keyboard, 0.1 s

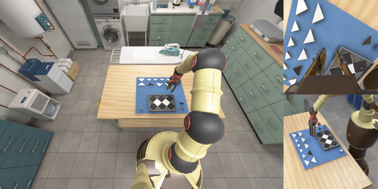R 297 848 567, -1 100 2, 49 2 -87, 35. Base. Camera 1809, 0 86 51, 100 0 0

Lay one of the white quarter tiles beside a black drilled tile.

> d2 w24 e5
